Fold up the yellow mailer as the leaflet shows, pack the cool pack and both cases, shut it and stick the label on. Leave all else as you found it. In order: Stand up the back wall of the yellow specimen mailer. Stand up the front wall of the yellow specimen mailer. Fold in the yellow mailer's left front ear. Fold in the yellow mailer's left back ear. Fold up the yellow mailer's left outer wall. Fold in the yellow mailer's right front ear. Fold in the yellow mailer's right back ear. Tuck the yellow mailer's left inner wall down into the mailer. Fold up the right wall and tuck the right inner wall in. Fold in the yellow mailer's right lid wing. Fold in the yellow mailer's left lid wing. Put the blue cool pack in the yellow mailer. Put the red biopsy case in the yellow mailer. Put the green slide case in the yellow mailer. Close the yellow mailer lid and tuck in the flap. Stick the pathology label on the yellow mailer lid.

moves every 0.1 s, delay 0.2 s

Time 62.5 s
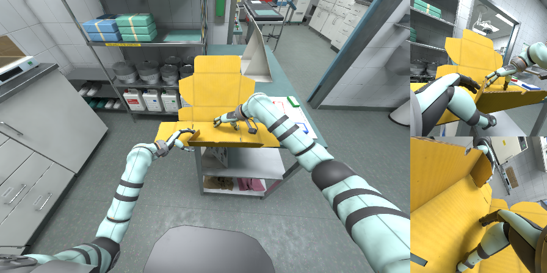C551 R522619358504596526403498524081t513490603i518591604m504590605e582589284 L486612333590543502493519402062t513497604i517422605m504424605e424625244

Rm502492501
Ri501503498
Ri501503498 Lt500497500i500502500m500501500
Ri501503498 L500499501t500491500i500501500m500507500
Ri500503498 L501499503t500486500m500512500
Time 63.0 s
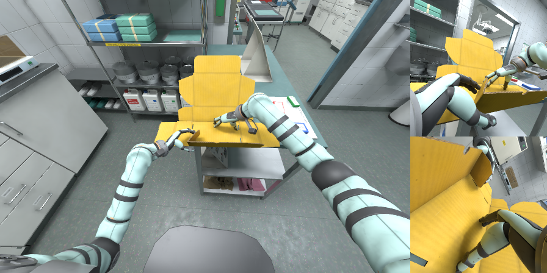C551 R522619358504596526403498524081t513490603i518591604m504590605e582589284 L486612333590543502493519402061t513497604i518423605m504424605e424625244

Ri500503498 L501499504t500487500m500512500
Rt505514503i500503498 L501499503t500489500m500499500
L501499503t500491500
Ri501503498 L501499504t500496499i500507500m500503499
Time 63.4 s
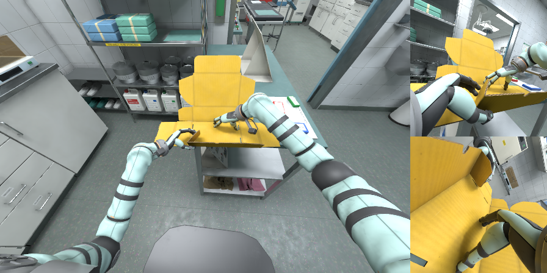C551 R522619358504596526403498524081t513489603i518591604m504590605e582589284 L486612334590543502493519402045t513486604i518424605m504433605e424625245

Ri501503498 L501499504m500508499
Ri501503498 L501499504t500495498i500510500
Rm502492502 Lt500491498m500505500
Ri500503498 L500499500t500488498i500506500
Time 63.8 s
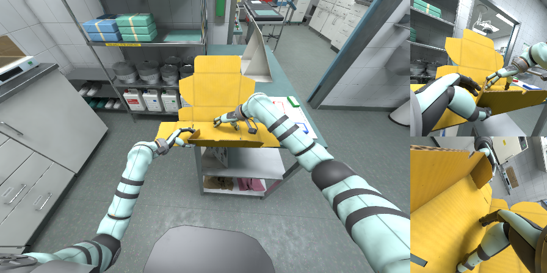C551 R522619358505596526403498524081t513489603i518591604m503590605e582589284 L486612335590543502493519402039t513483604i518429605m504434605e424625246

Ri500503498 L500500498t500487498i500505500m500504500
L500500498t501488497i500506499m500505499
Ri501503498 L500500498t501488497i500507499m500505499
Rt506515504i501503498 L500500498t500488497i500508499m500505499
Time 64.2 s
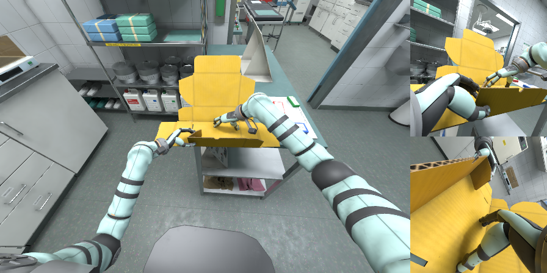C551 R522619358505596526403498524081t513489603i518591604m503590605e582589284 L486612335590543502493519402028t513477603i517435605m504440605e424625246

Ri501503498 L500499498t500488497i500507499m500505499
Ri501503498 L500499499t500488497i500508499m500505500
Lt501487496i500508498m500505499
Ri500503498 L499499500t501487495i500508498m500505499
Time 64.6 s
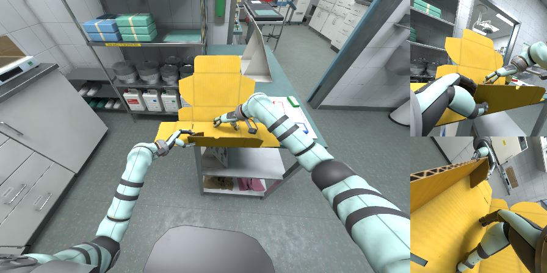C551 R522619358505596526403498524081t513490603i518591604m503590605e582589284 L486612333590543502493519402015t513471602i517441604m504446603e424625245

Ri500503498 Lt502486495i500507498m500505499
Ri500503498 Lt501487495i500507498m500504499
Rt505513503 Lt501489496i500505499
Ri501503498 L498499502t500495498i500502499m500501499
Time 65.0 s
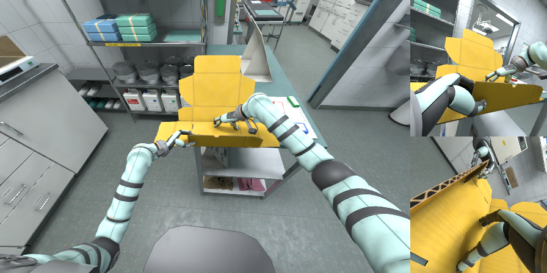C551 R522619358504596526403498524081t513490603i518591603m503590605e582589284 L486613333590543502493519402003t513465601i518448603m504451603e424625244

Ri501503498 L497499503t500501500i500499500m500499500
Ri501503498 L495499504t500501500i500498500m500498500
Rt506513503 L494499505t500501499i500497500m500497500
L495500505t499501499i500498500m500497500
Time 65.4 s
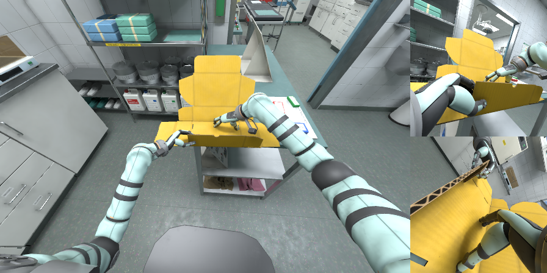C551 R522619358505596526403498524081t513490603i518591603m503590605e582589284 L486612333590543502493519402004t513466602i518448603m503451603e424625245

L495500504t499501499i500497500m500496500
Rm502492501 L488497504t498512501i500488502m500488502
L478493505t499522501i500479501m500482502
L472491507499500500500t499530500i500477501m500480502e481494505
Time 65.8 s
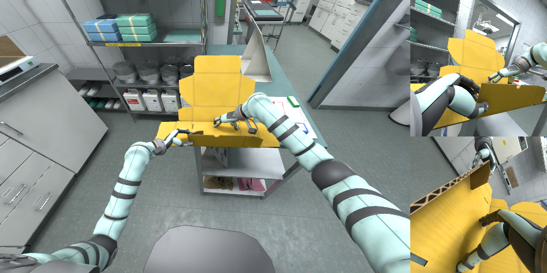C551 R522619358505596526403498524081t513489603i518591603m503590605e582589284 L483613335590543502493519402014t514472603i518443604m503448603e422624246

L470490509498500501500t500522500i500488500m500486501e480492508
L467489520495499504500t500508500i500498500m500492500e475486520
Ri500503498 L463488534491497507500t500499500i500503500e471479534
L470491546491496507500e480476544
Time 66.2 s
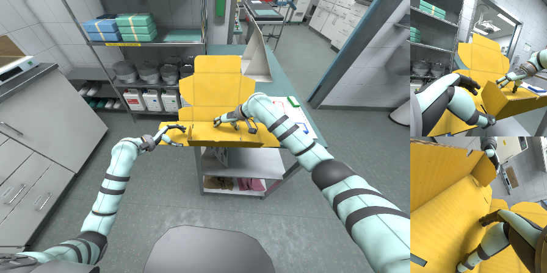C551 R522619358505596526403498523081t513489603i518591603m503589605e582589284 L472609338590543501493518402063t512499604i518420605m503427605e414621248

L483498555492496507500t500498500e496477549
Ri501503498 L494503559494497506500
Ri501503498 L501505560495497505500
Rt505514504i501503498m502493502 L503506561495497504500
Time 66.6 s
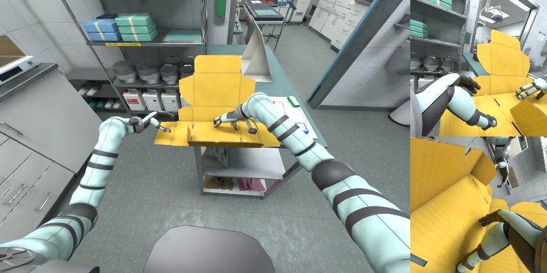C551 R522619358505596526403498523081t513489603i518591604m503589605e582589284 L459607356586552499496505400063t512498604i518423605m503424605e406612267

L504507560496498504500
L514508550497498504500
L526509536498498504500
L531508512499498503500
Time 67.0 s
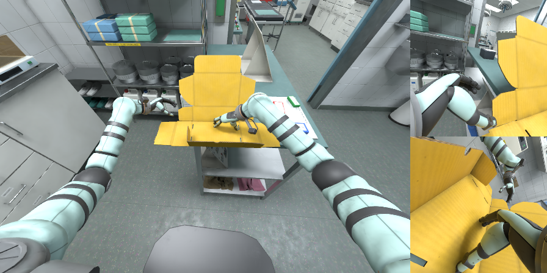C551 R522619357505596526403498523081t513489603i518591604m503589605e582589284 L459609382583556497498497400062t512498604i518423605m503424605e415599289

L529507489
L520506475498499499500
L508504471496500495500
L506501473494500493500
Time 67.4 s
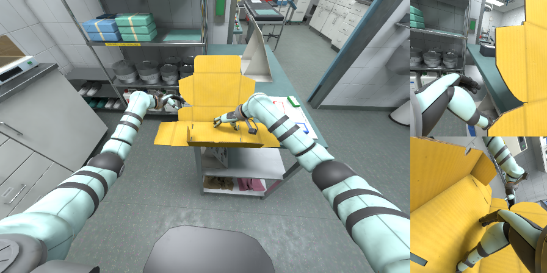C551 R522619357504596526403498523081t513490603i518591604m503590605e582589283 L470612389581559497500495400062t512498604i518423605m503424605e423596295

L509498477494500492500
Rt505513503 L514498482494500492500t501501500e503512489
L517498486494500493500t502503500e507509493
Rm502493501 L520498490494500493500t502504500
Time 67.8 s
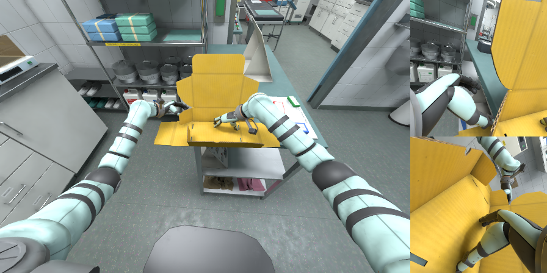C551 R522619357504596526403498523081t513490603i518591603m503590605e583589284 L474613377586551494500487401060t511496604i518423605m503424605e419603286

Rt505513503 L520499493495499494500
L521500496497499496500t502503500
Rm502494501 L522500499499500497500
L516500501
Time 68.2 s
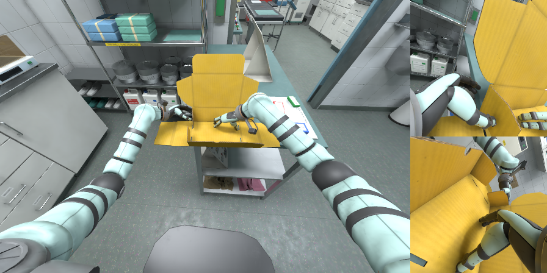C551 R522619357505596526403498524081t513489603i518591603m503589605e582589284 L481612372591541491499479402062t512498604i518423605m503424605e422607284

Ri500502498
Ri500502498 Lt501500500
Ri500502498 Lt500499500
Ri500503498m502494502 Lm500501500
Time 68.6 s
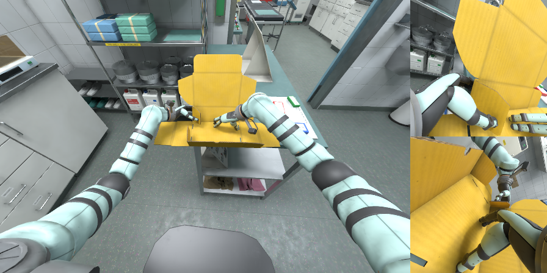C551 R522619357505596526403499524081t513489603i518591603m503590605e582589284 L488612372592538490499478402064t514500604i518423605m503424605e426607284

Ri500503498 L501499499t499499500i500506500m500507500
L501499498i500512500m500512500
Rt505514503i501503498 L500500498i500511500m500512500
Ri501503498 L500500498i500511500m500512500
